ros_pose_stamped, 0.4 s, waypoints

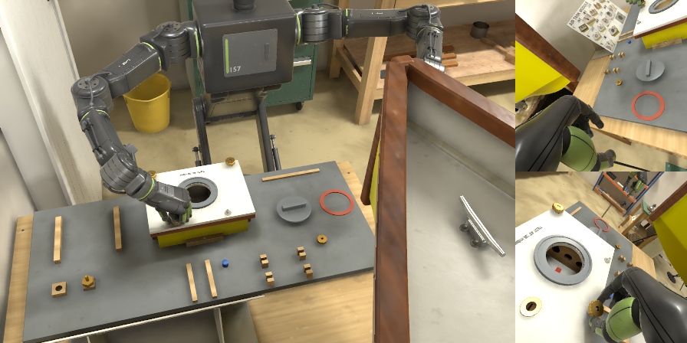R 543 -295 135, 0 -1 -100, 7 100 -1, 10, tips 14 29 124, 15 64 125, 6 43 73, -10 40 65, -22 39 59. L 498 296 191, 1 0 -100, -68 73 -1, 22, tips 15 -21 124, 15 -73 125, 7 -43 74, -10 -40 66, -21 -39 60. Base. Camera 1373 -309 1095, -69 18 -70, 25 97 1
right_pose: {position: {x: 0.5427, y: -0.2955, z: 0.1348}, orientation: {x: 0.036, y: 0.999, z: -0.004, w: 0.001}}
right_gripper: {position: 0.0095}
right_thumb: {thumb_x: 0.0140, thumb_y: 0.0292, thumb_z: 0.1241}
right_index: {index_x: 0.0151, index_y: 0.0641, index_z: 0.1253}
right_middle: {middle_x: 0.0065, middle_y: 0.0433, middle_z: 0.0734}
right_ring: {ring_x: -0.0098, ring_y: 0.0401, ring_z: 0.0654}
right_little: {little_x: -0.0216, little_y: 0.0390, little_z: 0.0591}
left_pose: {position: {x: 0.4976, y: 0.2959, z: 0.1906}, orientation: {x: -0.368, y: 0.930, z: -0.003, w: 0.003}}
left_gripper: {position: 0.0222}
left_thumb: {thumb_x: 0.0153, thumb_y: -0.0209, thumb_z: 0.1243}
left_index: {index_x: 0.0149, index_y: -0.0731, index_z: 0.1254}
left_middle: {middle_x: 0.0067, middle_y: -0.0431, middle_z: 0.0743}
left_ring: {ring_x: -0.0097, ring_y: -0.0401, ring_z: 0.0661}
left_little: {little_x: -0.0210, little_y: -0.0394, little_z: 0.0598}
base: {forward: 0.0000, left: 0.0000, turn_left: 0.000}

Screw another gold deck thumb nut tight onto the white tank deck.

right_pose: {position: {x: 0.5422, y: -0.2974, z: 0.1346}, orientation: {x: 0.394, y: 0.919, z: 0.000, w: 0.003}}
right_gripper: {position: 0.0000}
right_thumb: {thumb_x: 0.0165, thumb_y: 0.0421, thumb_z: 0.1206}
right_index: {index_x: 0.0171, index_y: 0.0512, index_z: 0.1213}
right_middle: {middle_x: 0.0065, middle_y: 0.0434, middle_z: 0.0682}
right_ring: {ring_x: -0.0098, ring_y: 0.0401, ring_z: 0.0602}
right_little: {little_x: -0.0202, little_y: 0.0400, little_z: 0.0549}
left_pose: {position: {x: 0.4970, y: 0.2949, z: 0.1912}, orientation: {x: -0.368, y: 0.930, z: -0.003, w: 0.002}}
left_gripper: {position: 0.0219}
left_thumb: {thumb_x: 0.0150, thumb_y: -0.0202, thumb_z: 0.1243}
left_index: {index_x: 0.0149, index_y: -0.0728, index_z: 0.1254}
left_middle: {middle_x: 0.0066, middle_y: -0.0431, middle_z: 0.0745}
left_ring: {ring_x: -0.0097, ring_y: -0.0406, ring_z: 0.0655}
left_little: {little_x: -0.0208, little_y: -0.0394, little_z: 0.0599}
base: {forward: 0.0001, left: 0.0000, turn_left: 0.000}
